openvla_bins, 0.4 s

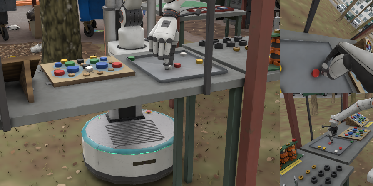R 121 -123 1620, 2 94 35, -37 33 -87, 13, tips 21 41 177, 22 88 178, 9 62 104, -14 57 93, -30 55 84. Camera 483, -1 -94 -35

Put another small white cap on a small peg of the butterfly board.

125 110 123 128 136 131 0 128 130 128 128 126 128 128 128 123 128 128 124 129 129 124
